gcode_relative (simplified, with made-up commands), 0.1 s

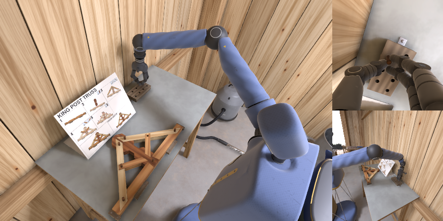R 965 -283 68, 0 0 -100, -89 -46 0, 0, tips 0 -11 176, 15 14 178, -15 6 175. Base. Camera 192 523 1024, 36 -56 -74, -78 -62 10

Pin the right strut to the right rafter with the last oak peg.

G91 G1 X0.1 Y0.0 Z6.6
